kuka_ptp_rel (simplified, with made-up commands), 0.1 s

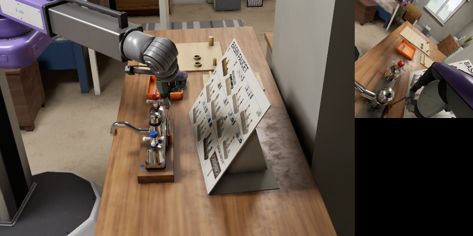R joints 38 90 299 33 -111 -118, 658 -365 174, 1 2 -100, 6 100 2, 0, tips 16 36 121, 16 61 122, 7 33 70, -8 29 64, -17 31 56. Torso joints 708. Camera 832 -1480 824, -11 84 -53, 99 11 -4

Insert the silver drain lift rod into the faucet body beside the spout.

PTP_REL {A1 0.00, A2 -0.60, A3 0.0, A4 -0.12, A5 0.50, A6 -0.35}
